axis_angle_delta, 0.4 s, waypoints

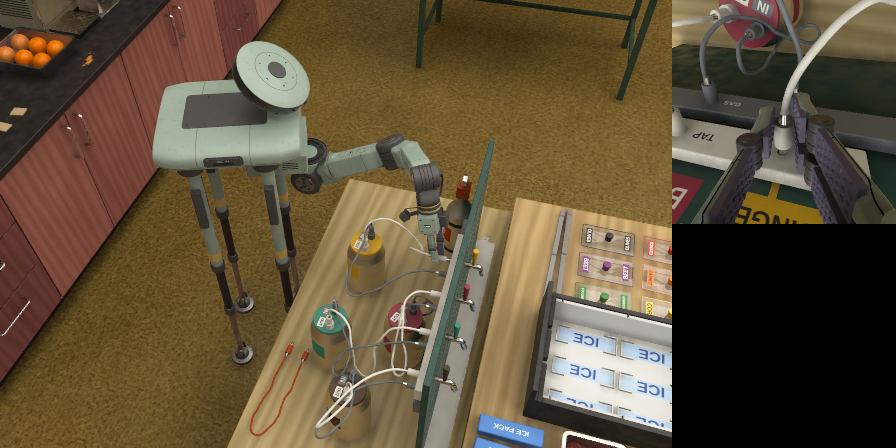R 579 -510 387, 14 -29 -95, 35 91 -23, 15. Base. Camera 306 -1657 1822, 0 67 -75, 100 -5 -4

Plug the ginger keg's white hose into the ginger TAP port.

position: 0.5 -0.2 0.0; rotation: -0.46 -0.61 0.65 0.1; gripper: 0.0
base: 0.0 0.0 0.0
